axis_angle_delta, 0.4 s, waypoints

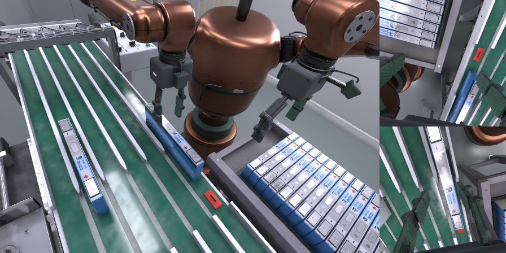R 575 -197 168, 1 -1 -100, -71 71 -1, 58. L 624 94 233, 0 0 -100, 71 -71 0, 138. Camera 1017 -113 577, -70 -2 -71, -15 98 11

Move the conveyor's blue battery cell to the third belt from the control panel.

right position: -0.7 1.0 0.0; rotation: 0.39 0.91 0.14 0.6
left position: 0.0 0.0 0.0; rotation: -0.11 -0.88 -0.45 0.3
